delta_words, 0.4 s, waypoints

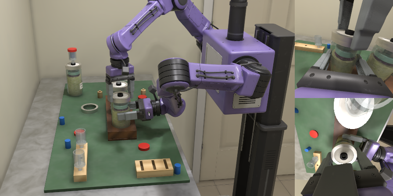R -97 564 1294, 0 100 0, 89 0 46, 74. L -99 630 1295, -99 10 -9, -9 0 100, 74. Base. Camera 735, 0 40 92, 100 -1 0

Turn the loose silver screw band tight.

R up 1 away 1 cw 2 open 18 L left 1 up 1 ccw 2 close 9 B500500500
